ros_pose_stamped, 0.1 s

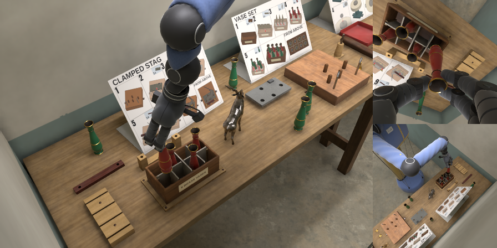R 739 81 1076, 31 6 -95, -19 98 0, 13, tips 0 -17 176, 15 19 178, -15 17 177. Base. Camera 279 539 1748, 45 -56 -70, -81 -58 -5
pose: {position: {x: 0.7390, y: 0.0809, z: 1.0762}, orientation: {x: -0.097, y: 0.982, z: 0.014, w: 0.161}}
gripper: {position: 0.0128}
thumb: {thumb_x: 0.0000, thumb_y: -0.0174, thumb_z: 0.1762}
index: {index_x: 0.0152, index_y: 0.0191, index_z: 0.1778}
middle: {middle_x: -0.0152, middle_y: 0.0166, middle_z: 0.1772}
base: {forward: 0.0000, left: 0.0000, turn_left: 0.000}

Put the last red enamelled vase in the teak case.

pose: {position: {x: 0.7375, y: 0.0816, z: 1.0599}, orientation: {x: -0.098, y: 0.982, z: 0.017, w: 0.163}}
gripper: {position: 0.0000}
thumb: {thumb_x: 0.0000, thumb_y: -0.0103, thumb_z: 0.1735}
index: {index_x: 0.0152, index_y: 0.0094, index_z: 0.1742}
middle: {middle_x: -0.0152, middle_y: 0.0139, middle_z: 0.1763}
